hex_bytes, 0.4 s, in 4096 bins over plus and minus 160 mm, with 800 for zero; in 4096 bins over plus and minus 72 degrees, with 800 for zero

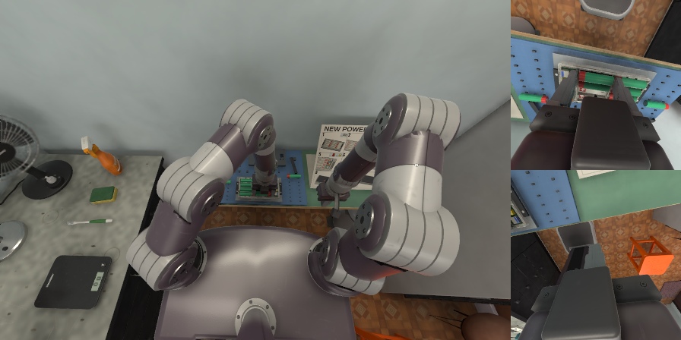R 263 726 277, 0 100 0, 100 0 -2, 0. L 34 791 349, 0 100 0, -100 0 2, 69. Base. Camera 1727, 0 86 50, 100 0 0

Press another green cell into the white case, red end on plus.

800800800800800800FFF8008017C080080080044B800800800
